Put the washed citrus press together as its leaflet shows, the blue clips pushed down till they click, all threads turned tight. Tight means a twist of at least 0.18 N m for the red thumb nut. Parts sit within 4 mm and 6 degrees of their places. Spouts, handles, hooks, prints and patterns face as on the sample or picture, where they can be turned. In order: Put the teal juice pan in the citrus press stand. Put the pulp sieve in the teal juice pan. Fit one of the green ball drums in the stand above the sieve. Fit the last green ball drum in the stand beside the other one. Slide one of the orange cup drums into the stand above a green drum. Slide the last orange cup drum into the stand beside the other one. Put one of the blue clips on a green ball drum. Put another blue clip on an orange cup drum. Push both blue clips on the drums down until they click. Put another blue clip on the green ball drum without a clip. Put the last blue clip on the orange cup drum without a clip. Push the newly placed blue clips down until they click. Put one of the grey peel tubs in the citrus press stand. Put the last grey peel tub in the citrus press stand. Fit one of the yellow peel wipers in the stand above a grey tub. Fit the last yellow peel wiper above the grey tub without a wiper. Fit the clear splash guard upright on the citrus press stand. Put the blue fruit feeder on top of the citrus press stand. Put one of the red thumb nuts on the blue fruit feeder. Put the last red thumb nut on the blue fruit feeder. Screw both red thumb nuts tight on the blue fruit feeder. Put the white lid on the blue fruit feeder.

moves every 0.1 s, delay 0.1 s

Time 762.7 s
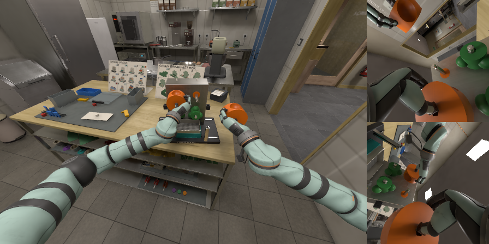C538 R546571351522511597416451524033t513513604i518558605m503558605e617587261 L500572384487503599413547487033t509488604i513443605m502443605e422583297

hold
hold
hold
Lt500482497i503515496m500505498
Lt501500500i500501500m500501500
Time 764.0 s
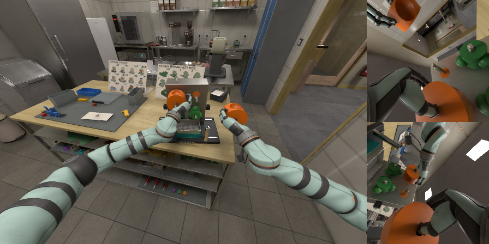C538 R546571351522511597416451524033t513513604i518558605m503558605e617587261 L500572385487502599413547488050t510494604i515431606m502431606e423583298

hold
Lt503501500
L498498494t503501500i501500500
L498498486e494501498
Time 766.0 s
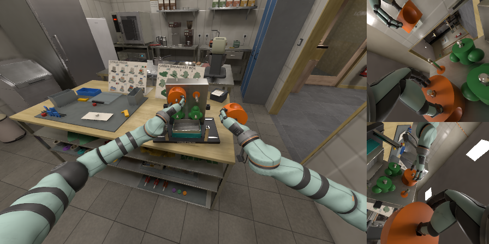C538 R546571351522511597416451524033t513513604i518558605m503558605e617587261 L492576388504500600412548503052t513493604i518429606m504428605e417585294

L499498488t500499500i500499500
R498498499 L498498477t500494500i500502500m500502500e486499495
R489498502501500500500 L495497471497500500500t500489499i500506499m500504499e479494494
R477497505502500499500 L491496469492499499500t499500500i500501500m500501500e476489493
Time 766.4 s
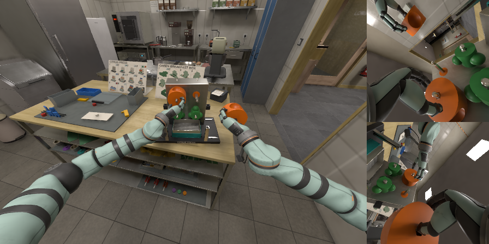C538 R546571351522510597416451524033t513513604i518558605m503558605e617587261 L492575382503501600412548503048t513490604i518429606m504429605e413585293

R465498510503500499500 L487496471487498498500t500504500e474480494
R456499513503499499500 L483496474484498498500e474473496
R452499514503499500500 L482497476482498498500
R452498515503499500500 L482496477482498498500
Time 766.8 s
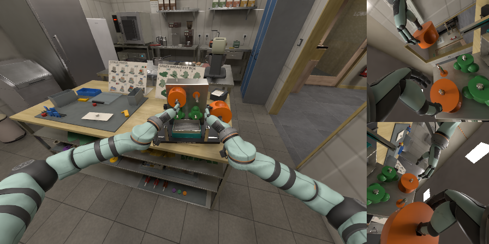C538 R527571358522506597416450522033t513513604i518558605m503558605e600594274 L485575369500525597414549488049t513492604i518430606m504430605e399574290

R456499519503499499500 L482496477482498498500
R463500522503499499500e463499522 L482496477482497498500
R477501522e475495516 L483496477482497498500
R491500520e486494510 L483496477481498498500
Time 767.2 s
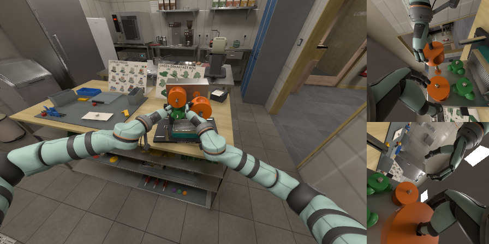C538 R512571366521502598415450519033t513513604i518558605m503558605e588596282 L478575360498547588416547473049t513492604i518430606m504430605e392564287

R499499512e494496506 L483496477481498498500
Re499498502 L483496477482497498500
L484496478482497498500
L483496478482498498500
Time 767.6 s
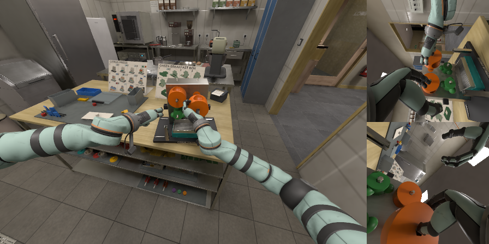C538 R511572371520502598415450519033t513513604i518558605m503558605e584594284 L469575349497572570419539456049t513492604i518430606m504430605e383548279

L483497478482498498500
L484497479482498498500
L487498483485498499500
L491498488490499499500
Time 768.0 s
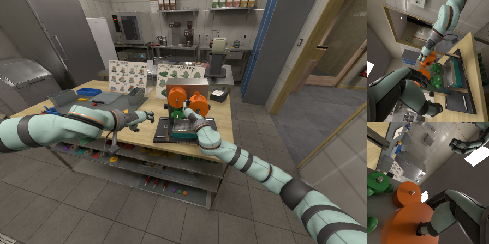C538 R511572371520502598415450519033t513513604i518558605m503558605e584594284 L462575341497586552421530446049t513492604i518430606m504430605e380540273

L496498493495499500500
hold
hold
R501498498501500500500
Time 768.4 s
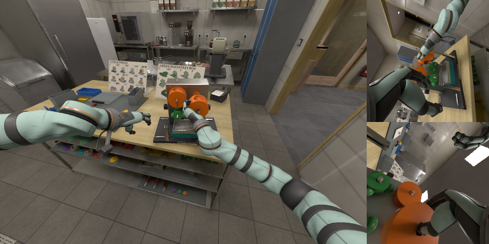C538 R511572371520502598415450519033t513513604i518558605m503558605e584594284 L460575338497589546422526444049t513492604i518430606m504430605e379537271

hold
hold
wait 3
L502499499
hold
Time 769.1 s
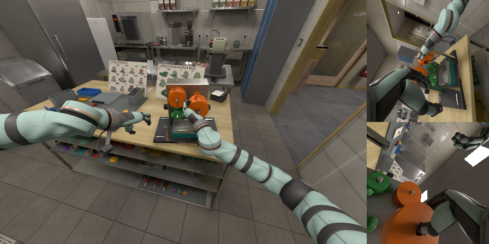C538 R511572371520502598415450519033t513513604i518558605m503558605e584595284 L460575338497589546422526443049t513492604i518430606m504430605e379537271

hold
hold
R501497503500500499500
R501497507499500498500
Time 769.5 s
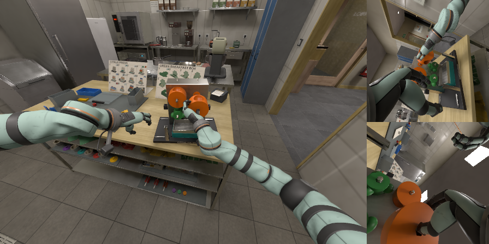C538 R511572371520502598415450519033t513513604i518558605m503558605e584595284 L461575338497589546422526443049t513492604i518430606m504430605e379537271

R501498509 L501498499
R501498509
R501498509
R501498510
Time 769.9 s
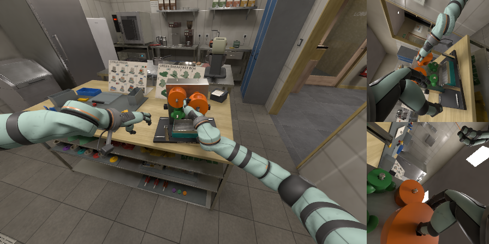C538 R512572376521502598415452519033t513513604i518558605m503558605e583592286 L461575338497589546422526443049t513492604i518430606m504430605e379537271

R502498512
R502498513
R501497513
R501497511
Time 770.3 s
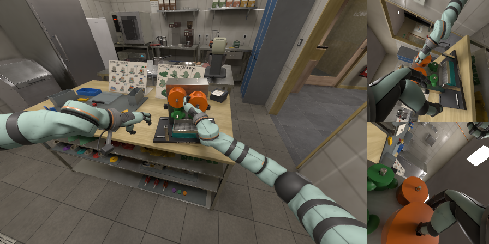C538 R512572382521502598415452519033t513513604i518558605m503558605e581591288 L461575338497589546422526443049t513492604i518430606m504430605e379537271

R501498506
hold
hold
hold
hold
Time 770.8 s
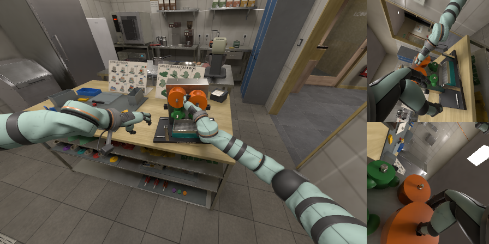C538 R512572384521502598415452519033t513513604i518558605m503558605e579590289 L461575338497589546422526444049t513492604i518430606m504430605e379537271

Rt501518497i499488497m500494498
Rt501500500i500499500m500499500
Rt500499500i500501500m500501500
Rt500499500i500502500m500502500
R501499499t499499500i500502500m500503500
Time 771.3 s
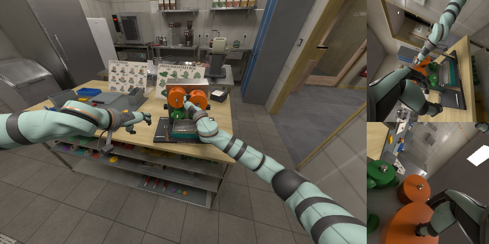C538 R512572384520502598415452519037t513510605i518560606m503559606e579590289 L461575338497589546422526444049t513492604i518430606m504430605e379537271

Rt499499500i500503500m500503500
Rt500495500i500508500m500509500
Rt500494500i500510500m500511500
Rt500498500
hold
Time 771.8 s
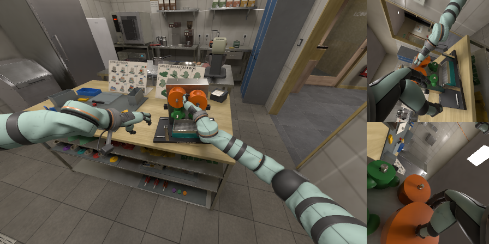C538 R512572384520502598414452519048t513507605i518568606m503568606e579590289 L461575339497589546422526444049t513492604i518430606m504430605e379537271

hold
hold
R501498494e504498500
R501498486
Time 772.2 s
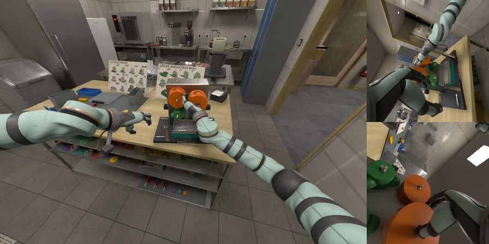C538 R512572384521502598414452519052t513507605i518571606m503572606e579590289 L461575339497589546422526444049t513492604i518430606m504430605e379537271

R505500482500497501500
R512504484501493501500
R517506489502490500500t500500499
R518507494502489500500
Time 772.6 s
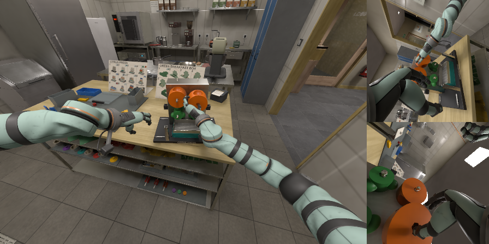C538 R514573378516502599414451515053t513507605i518571606m503572606e585591286 L461575338497589546422526444049t513492604i518430606m504430605e379537271

R514506501501491500500t500501500
R507502507
R502499511
R501498514
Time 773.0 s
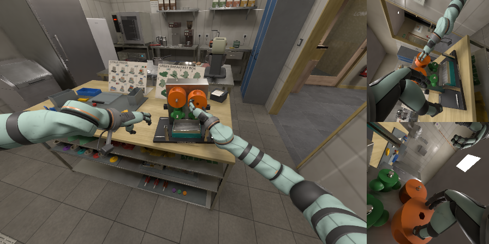C538 R518576379503500600413451503052t513507604i518572606m503572605e589594282 L461575339496589546422526444049t513492604i518430606m504430605e378537271

R500498514
R501498514e485503504
R501498512e486504503
R501499507e488503502
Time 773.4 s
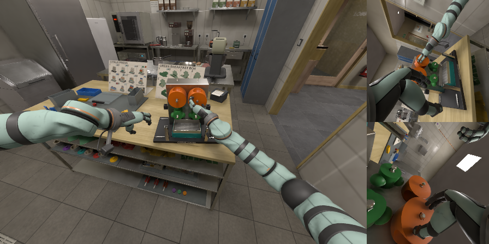C538 R519575386503500600413451503052t513507604i518572606m503572605e584595284 L461575339497589546422526443049t513492604i518430606m504430605e379537271

R501498504e492502501
R501498501e495501501
Re498500501 L501499499
hold
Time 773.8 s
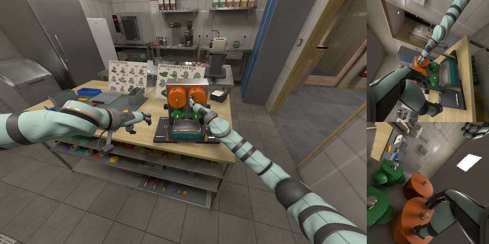C538 R519576388503500600413451503052t513508604i518572606m503572605e581596285 L461575339497589546422526444049t513492604i518430606m504430605e379537272

Ri499500500
R501498495t500503500i499499500m500499500
R501498485t500507500i500496500m500497500
R502497475499500501500t500513499i500493499m500495499
